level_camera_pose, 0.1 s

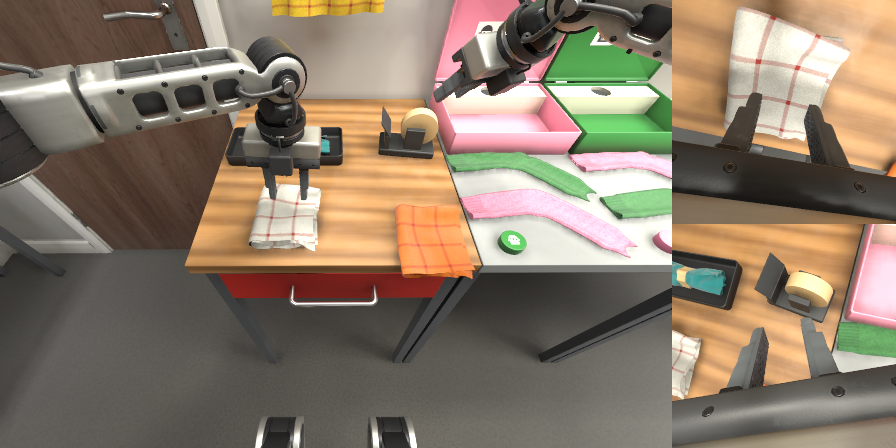R 194 256 483, -31 79 53, 90 5 44, 34. L -84 380 370, -5 100 0, 100 5 0, 43. Base. Head 0 52. Camera 1251, 0 79 62, 100 0 0
R548564371469579553590505544034 L479595342495600500600505500043 B500500500 E500500

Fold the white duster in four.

L477599343499600500600501500056
